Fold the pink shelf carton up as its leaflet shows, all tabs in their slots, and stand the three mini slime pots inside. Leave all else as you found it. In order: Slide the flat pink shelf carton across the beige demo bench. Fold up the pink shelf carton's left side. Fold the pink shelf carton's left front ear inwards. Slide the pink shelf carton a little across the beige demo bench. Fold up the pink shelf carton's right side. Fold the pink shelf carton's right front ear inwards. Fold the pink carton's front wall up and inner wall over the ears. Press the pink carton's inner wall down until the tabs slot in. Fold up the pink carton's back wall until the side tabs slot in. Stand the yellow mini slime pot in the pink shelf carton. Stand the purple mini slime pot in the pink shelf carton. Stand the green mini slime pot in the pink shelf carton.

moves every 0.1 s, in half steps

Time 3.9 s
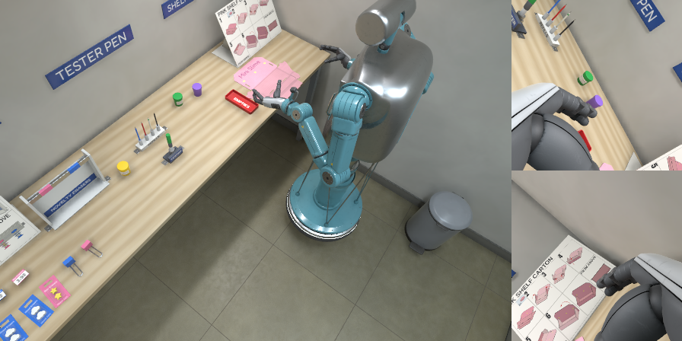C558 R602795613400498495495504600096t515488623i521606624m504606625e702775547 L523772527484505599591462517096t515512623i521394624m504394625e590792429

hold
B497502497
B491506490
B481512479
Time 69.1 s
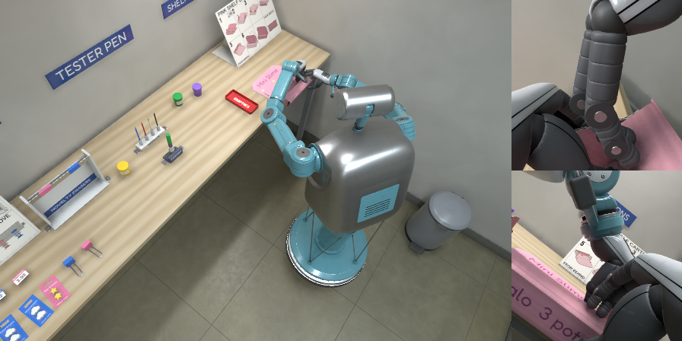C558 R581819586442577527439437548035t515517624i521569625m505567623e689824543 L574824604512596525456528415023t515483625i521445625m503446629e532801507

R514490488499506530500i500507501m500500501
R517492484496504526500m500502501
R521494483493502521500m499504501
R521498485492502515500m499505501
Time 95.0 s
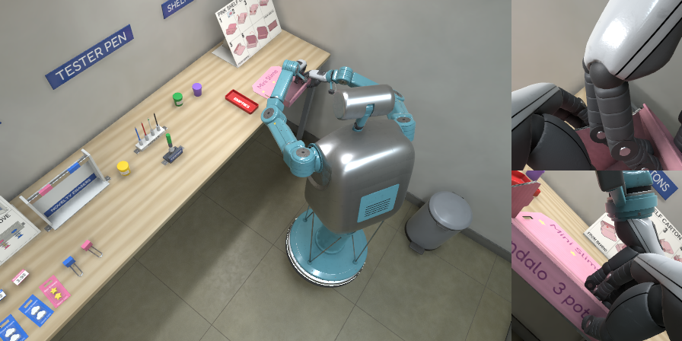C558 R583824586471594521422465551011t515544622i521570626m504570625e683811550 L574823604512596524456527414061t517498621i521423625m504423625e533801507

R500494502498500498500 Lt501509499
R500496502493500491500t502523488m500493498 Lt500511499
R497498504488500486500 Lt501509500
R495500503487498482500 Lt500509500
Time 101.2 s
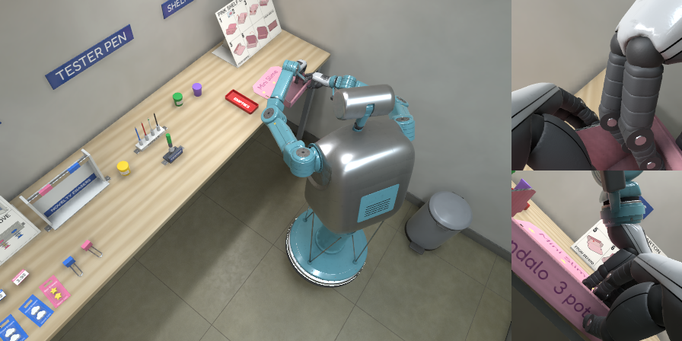C558 R584825585457585530428448546010t515546622i522571626m504571626e690818546 L574824604513596524457527414062t517499620i521423625m504423625e533801507

hold
Lt496507499
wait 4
Lt496506500
hold
Lt495508500
Lt495509500
Lt495506500
Lt495506499
Lt495507499
Lt495506499
Rt502520489i499479493m501491497
Lt494507500
hold
Lt494506500
hold
hold
Lt494507499
Lt494506499
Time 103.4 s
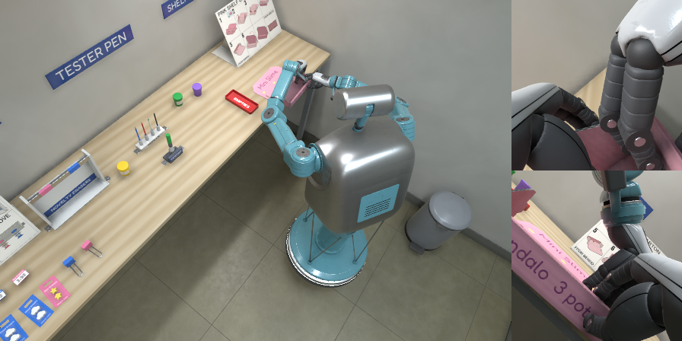C558 R584825585457585530428448546010t515546621i521571626m504571626e690818546 L575824604513596524457527414062t516500620i521423625m504423625e533801507

Lt494507499
hold
hold
Lt494506500
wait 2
R500496500497500495500 Lt495505501i500501500m500502500
R498496502492500489500 Lt498494503i500502500
R495496503487498482500 Lt498488503
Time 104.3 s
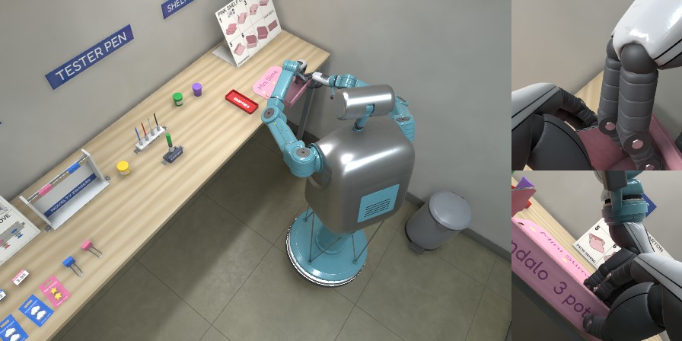C558 R584824585461588528427452548010t515545622i521570626m504571626e689816547 L575823604512596524457527414059t517498622i521424625m504424625e533801507

R495496505482496475500 Lt498487502
R493496505478496472500 Lt498488501
R491498505478496470500 L497524506t498487501
R491498503482496475500 L497516506t498492501i500505500m500502500
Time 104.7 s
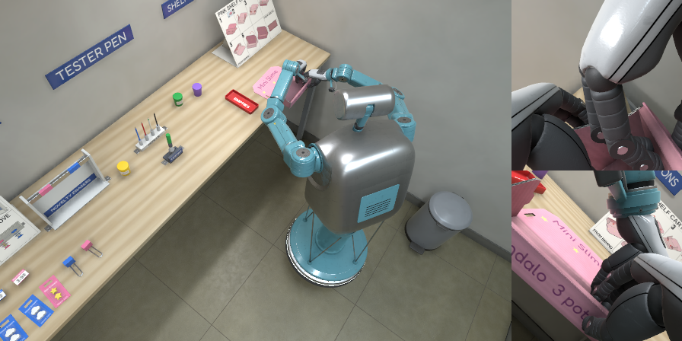C558 R583824586478596515418473551010t515543622i521569625m504569625e681808552 L574824603512597523456526414050t517490624i521425625m504425625e532801507

R494500501487496482500t503524488i499482494m500495498 L497506504504498499500t499483499i500511499m500506499
R496502499492496489500 L496484501504494499500t500474495i500516496m500509497
L494458497504490499500t498498500i500495500m500497500
R500504500 L491434491502486498500t499508501
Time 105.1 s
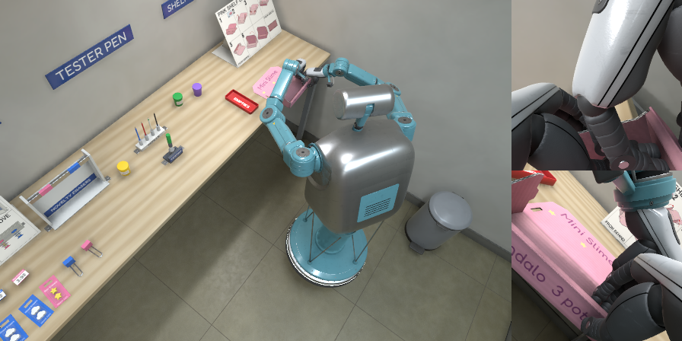C558 R582823586486599509416483551011t515542623i520568624m504568624e677804554 L573820603511596525460527413021t516470622i521436623m504431624e531800507

Rt503526487i500484495m500497500 L488432484500484500500
R495504505498502498500 L480440472500480500500i500496501
R488502510 L470452459500474500500
R479500519 L461466443498468500500
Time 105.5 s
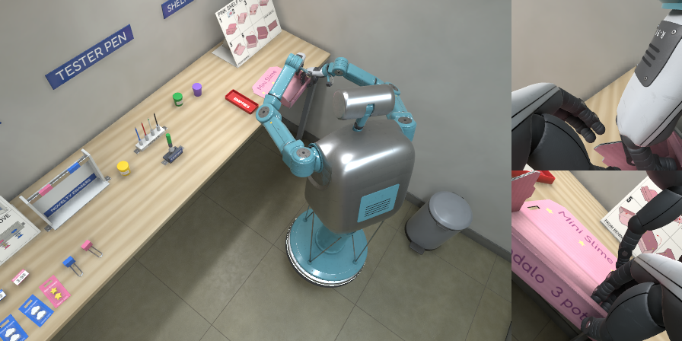C558 R581823587486599508416484552011t515542623i521568624m504569625e675804554 L569807598508596526473528408042t515482624i521425625m504424625e525796505

R473502528500504500500 L454478432496464501500e446498471
R470502534 L454490434494460501500e452498472
R468502533500504498500 L456498444494460499500
R466502535500504498500 L462510459490462498500
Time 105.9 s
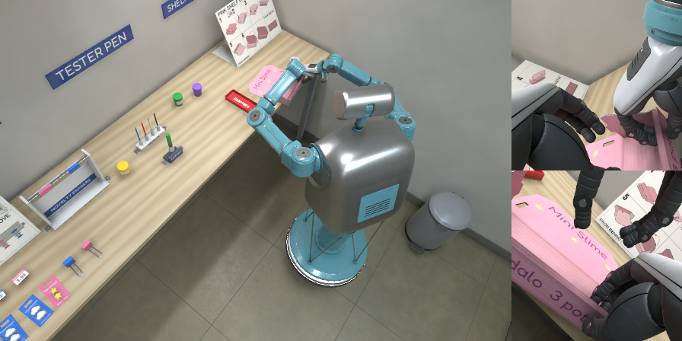C558 R575823593487599509417484554011t513542623i521567624m504570625e668802555 L559804584501597525500525403042t515482624i521425626m504424625e516797499

R466502533500506500500 L462518470488462498500
R473504528 L463522476488462498500
R480506523 L465524478488464498500
R488506514500502498500t506526486i500485496m500494499 L467524480488464498500
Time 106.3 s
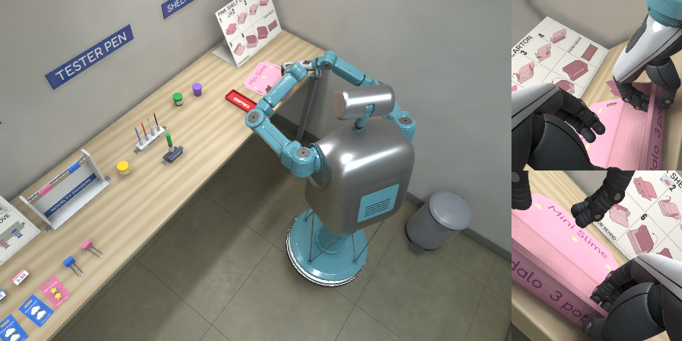C558 R570823599486599509418484556011t513542623i521567624m504570625e660800554 L552808578497598517526517405042t515482624i521425626m504424625e514797499

R493506507 L469522481488466498500
L476516484490474498500
L483512491494482499500
R500506500498500500500
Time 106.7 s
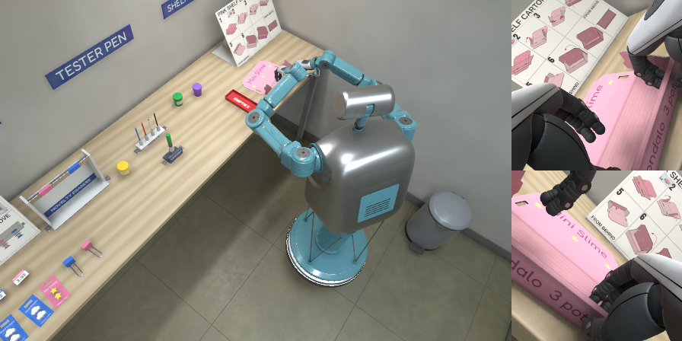C558 R569823600487599510419484556011t514542623i522567624m504569625e659800554 L546812575496599510545511411042t515482624i521425626m504424625e515798499

L498504500
hold
hold
hold
L508508489498492500500
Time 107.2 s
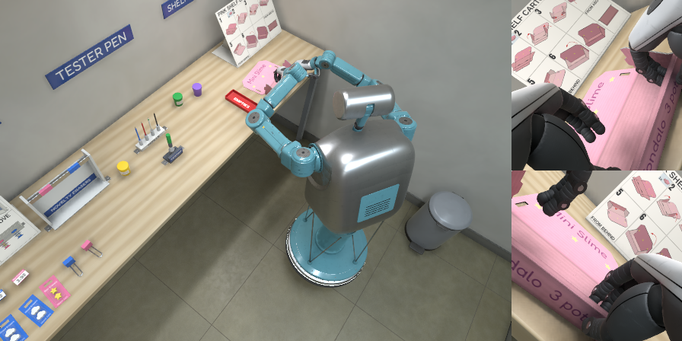C558 R569823600486599509419483556011t514542623i522567624m504569625e659800554 L546812574495599510545511412042t515482624i521425626m504424625e515798499

Rt506527486i498485496m500495499 L517516481498486500500
L519528483500488500500
L512536490500492500500
L505544495e499518494
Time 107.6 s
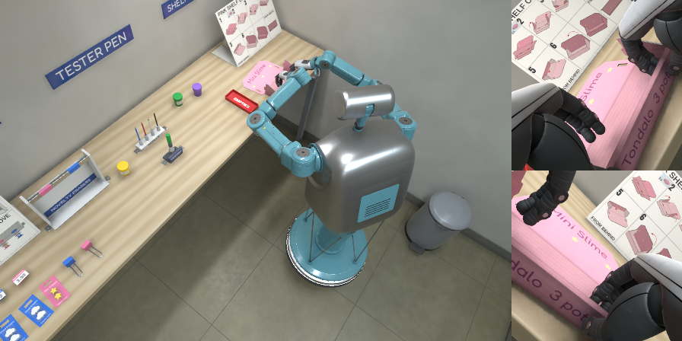C558 R569823600486599509419483556011t514542623i521567625m504569625e659800554 L549817571495599509552510415042t515482624i521425626m504424625e517802499

L502542500
L500536502
L500528500500500500500
L498516500
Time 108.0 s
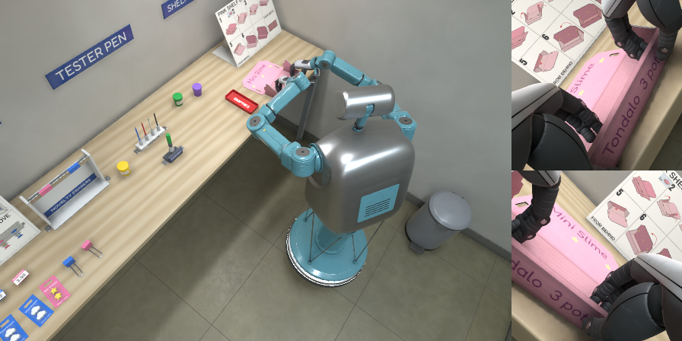C558 R569823600486599509419483556011t514542623i521567625m504569625e659800554 L550824571495599509553510416042t515482624i521425626m504424625e516805497

Rt507528485
L500502502
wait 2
Lt500495500i500506500m500504500
hold
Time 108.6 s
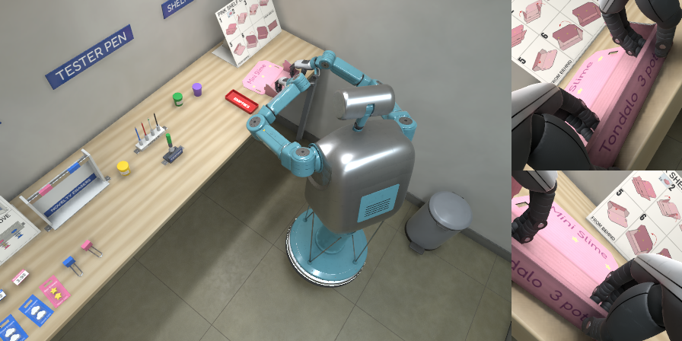C558 R569823600486599509419483556011t514542623i521567625m504570625e659800554 L549825571495599509553510416040t515481624i521426626m504425625e516805497

Li500506500m500504500
Lt500496500i500506500m500504500
Li500501499m500504500
Lt500497500i500500499m500504500
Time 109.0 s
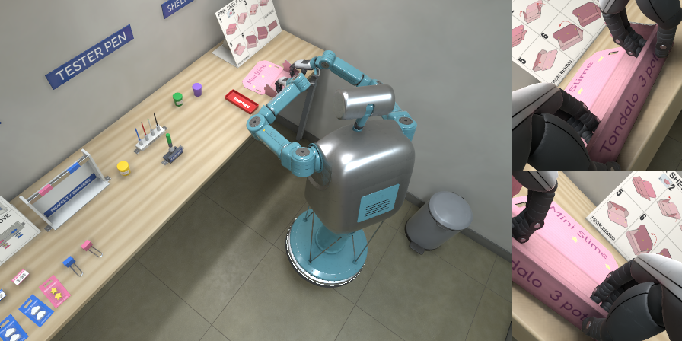C558 R569823600486599509419483556011t514542623i521567625m504570625e659800554 L549825571495599509553510416030t515476624i521431626m504431625e516805497

Lt500497500m500504500
Lt500497500m500504500
Lt500496500i500499500m500504500
Lm500504500
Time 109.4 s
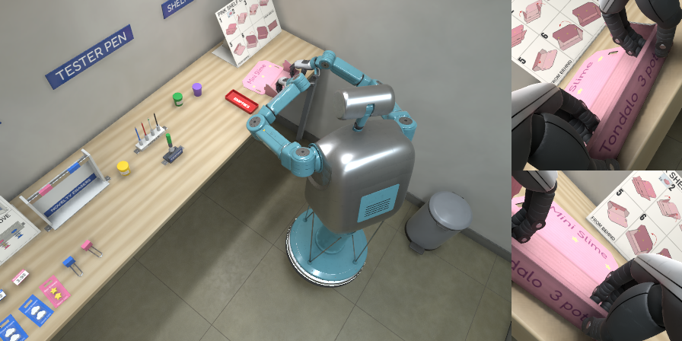C558 R569823600486599509419483556011t514542623i521567625m504570625e659800554 L549825571495599509553510416024t516472624i521429625m505436625e516805497

Lt500497500m500504500
Lt500496500m500504500
Rt508528484m500496500 Lt500497499i500502500m500501500
Lt501486496i500509498m500504498
Lt502476491i500516496m500508496
Lt502473489i500517495m500510495
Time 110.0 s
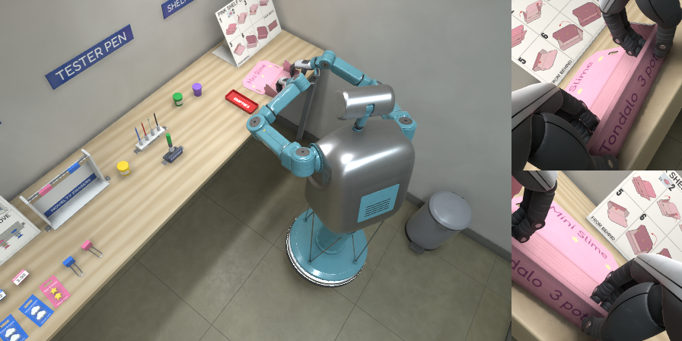C558 R569823600486599509419483556011t515543623i521568625m504570625e659800554 L549825571495599509553510416018t516468624i521431625m504438625e516805497

Lt502473489i499517495m500511495
hold
hold
L502502498m501511495
hold
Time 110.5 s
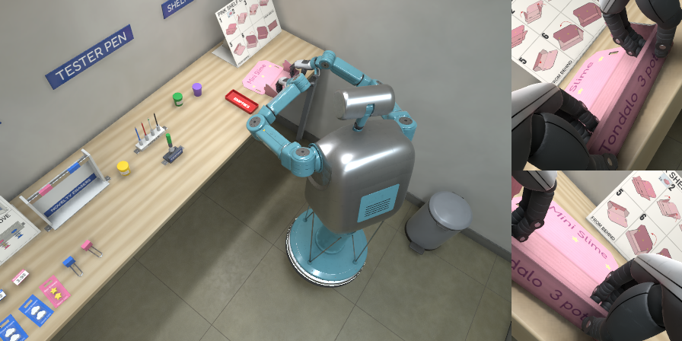C558 R569823600486599509419483556011t515543623i521568625m504570626e659800554 L550825571494599509553511416017t516467624i520432625m504438625e516805497

L502502498
L504502499
hold
hold
hold
Lt500475490
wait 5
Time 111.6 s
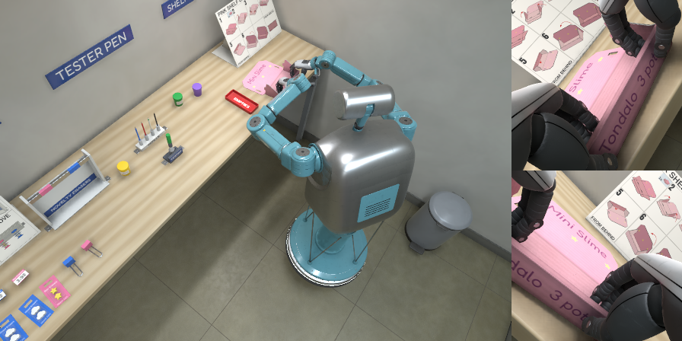C558 R569823600486599509419483556011t514543623i521568625m504570626e659800554 L550825571494599509553511416017t516467624i520432625m504438625e516806497

R500504498503500505500 L502500498503500507500
R502504498506500511500 L504500499508500513500
R504504499509500518500t508529484m500494499e535520499 L504500499509500518500
R504502499509500520500 L504498499509502518500
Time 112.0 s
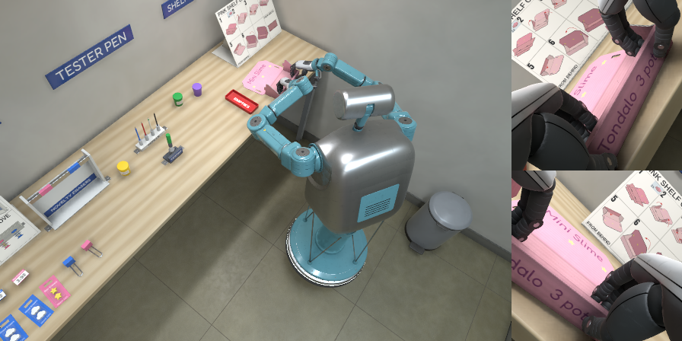C558 R569824600479597514420475555011t515543622i521568625m504571626e663803554 L550825571486598514553519417016t516466623i520432625m504439625e517806498

R502502498511500520500 L504498499511502518500
R502502498511500520500 L505498497513500520500
R503502496511500520500 L505500497511500520500t499477490i501518494m501512495
R504502499511500520500 L506500499511502520500
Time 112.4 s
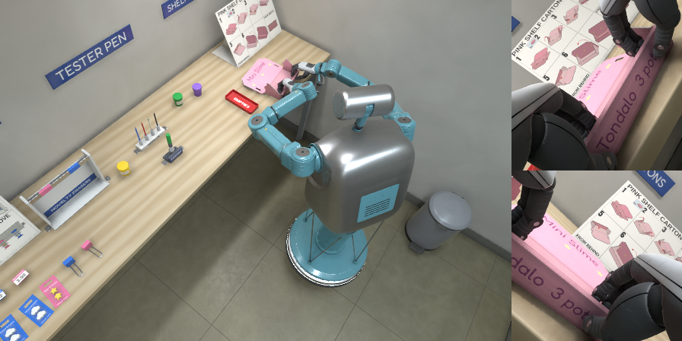C558 R569824600465591521425459552010t515544622i521569625m504571626e670809553 L550825570473594521549532419016t516466623i520431625m504439625e518806498

R502502498509502518500 L504500499511502518500
R500502498508502515500 L504500499509502518500
R500500498506500511500 L504500499506500511500
R500500500
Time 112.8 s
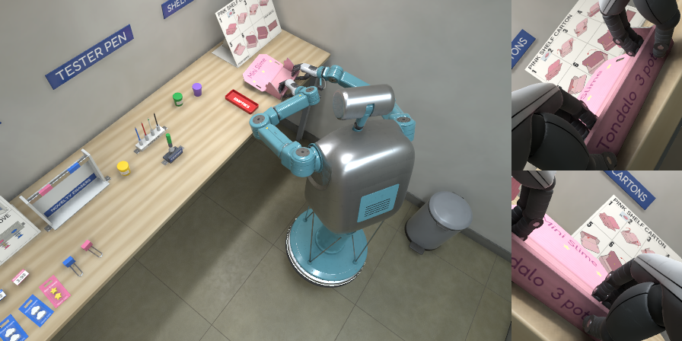C558 R569824600455585527430448549010t514544622i521569625m504571626e673814550 L550825570462589527545543422016t516466623i521431625m504439625e519806499

hold
hold
hold
R496498499495500493500 L500500500495502493500
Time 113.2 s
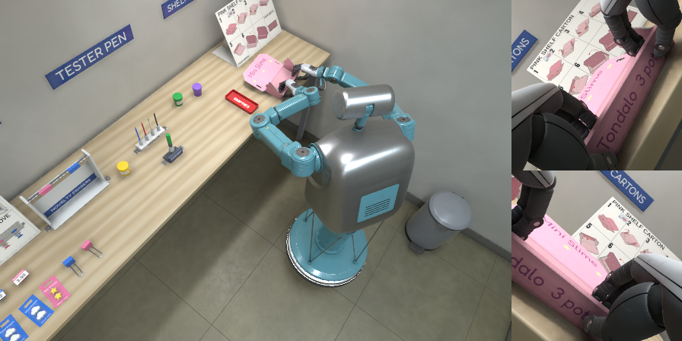C558 R569824600455585527430448549010t514544622i521569625m504571626e674814550 L551825570463589527545543422016t516466623i521431625m504439625e519806499

R496498501490500484500 L498500502490504486500e490494496
R494498501487500478500 L496500501487504480500
R493498503484502473500 L496500501486502475500t498478491m500512494
R493498503482502471500 L498502502484502473500
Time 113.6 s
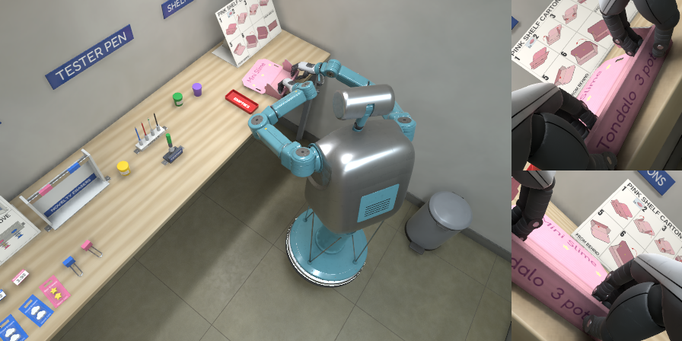C558 R569824600470594519423465554010t514545622i521569625m504571626e669808553 L550825570477596518550528418016t516466623i521431625m504439625e517805498

R493500503482500471500t509526485i499483495m500492498 L495502503484502471500
R496500501484500471500 L495502503484502471500
R496502501484500471500 L495502503484502473500
R496502501484502473500 L495502503484502473500
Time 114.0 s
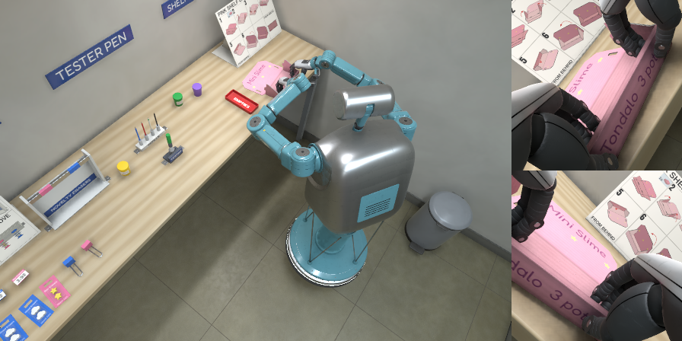C558 R569823600489599508418486556011t515543622i521568625m504571626e659799555 L550825571497600508554508416016t517468624i521433624m504440624e516806498

R495502503484502473500 L495502503482502471500t497475489i499516495m501510496
R495502503486500473500 L496504501482502471500
R496504501486500473500t509529483i499486496m500494498 L496504501482502471500t497472488i499514496m501508497
R496504501484502473500 L496506501481502469500
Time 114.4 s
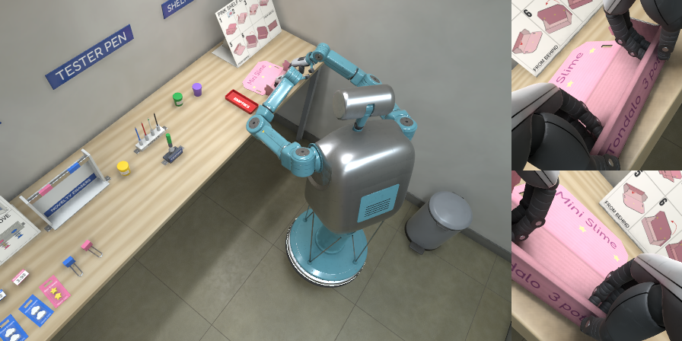C558 R568822600505600499418505556011t516542623i521567624m504570625e648791553 L549824571517599498553489416017t517470625i521434624m504441623e516806497

R493504503484502473500 L495506503481502469500
R493506503484500475500 L495506503480502471500
R496506501487500478500t508529484i499488497m500495500 L496506501482502475500e501492504
R500508500495502491500e479478491 L498506500490502488500t496471488m501506499
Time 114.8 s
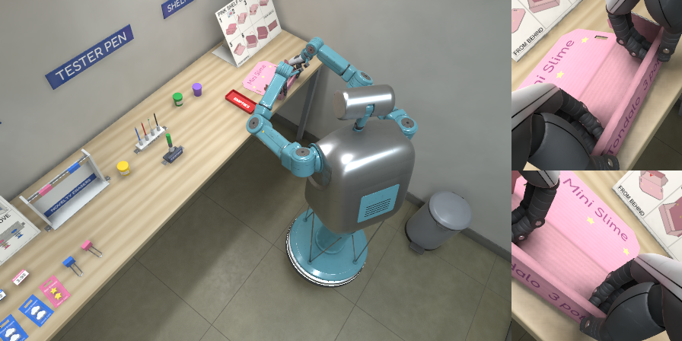C558 R568822600520598490420522555008t516542623i521564623m503567625e632782547 L549824571534593488550472418013t515468624i520437624m504443622e516805498

R502508498505502507500t507531482i500490498m500497500e543512521 L500504498499502504500
R508508499508500515500e568528531 L506502499506502515500t500476490i500511497m500506500
R507502497508500515500t506527484i499488497m500497499e557528523 L506498499508502515500i500513496m500508498
R503504496505500509500 L502500498
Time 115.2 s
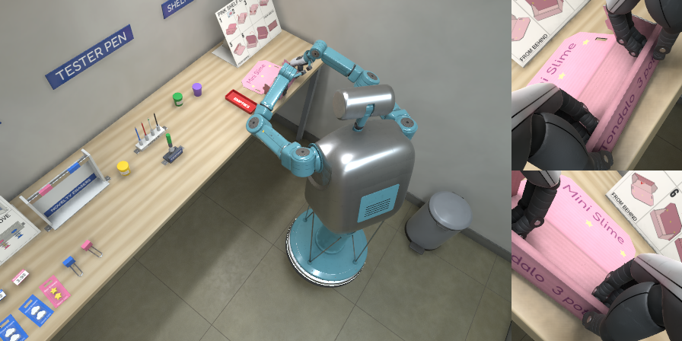C558 R569822600510599496418511556004t517547621i521566624m503568625e643785552 L549824571525596492552480417007t514462622i520437624m504444624e516805498

Rt505524486m500495499 Lt500478491i500515495m501509497
L500498500500500500500
L500500500
hold
hold
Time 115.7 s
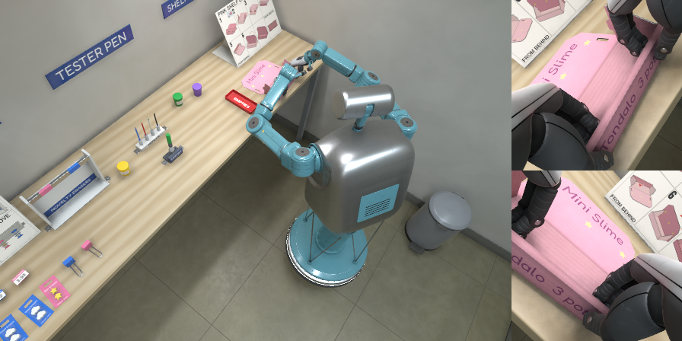C558 R568822600510599496418510556004t516547621i521566624m503568625e644786553 L549824571525597492552480417007t514462623i521437624m505444624e516805498

Lt500488496i500507498m500504498
Lt500499500i499500500m500501500
Lt500501500i500499500m500499500
Lt500501500i500499500m500498500
L500500500t500502500i500498500m500497500
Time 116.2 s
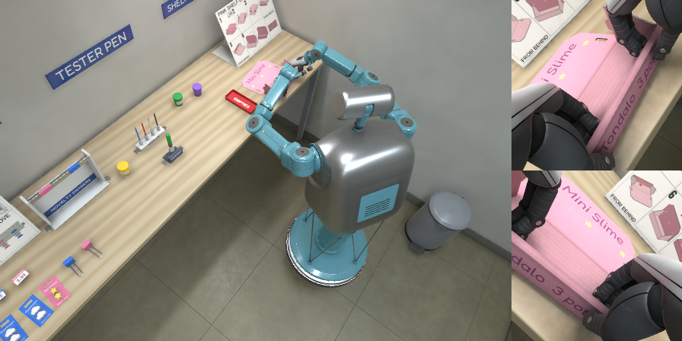C558 R568823600510599496418510556004t516547621i521566624m503568626e644787553 L549824571525597492552480417011t514465624i521435625m504443624e516805498

Lt500502500i500498500m500497500
Lt500511500i500490500m500488500
Rt504524486i500486496m501494498 Lt501516500i501482500m500483500
R500502502 Lt501515501i501485501m500485501
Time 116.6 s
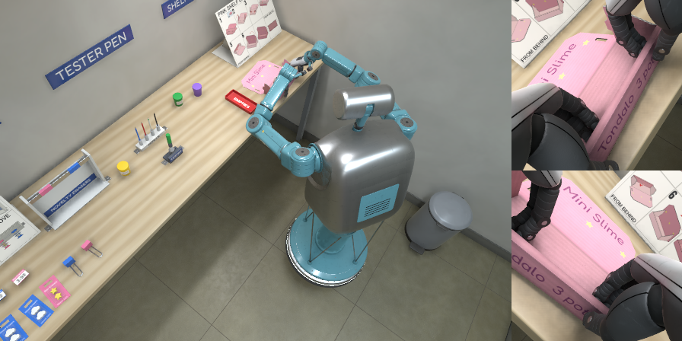C558 R568823600510599496418510556004t516548621i521566624m504568626e644787553 L549824571525597492552480417037t515477624i521421625m504429624e516805498

Li500494501m500491501
R500502500 Lm500494501
Lt500502500
Lm499496501
Li500502500m499496501
R500502500 L500500500500500502500i500503500
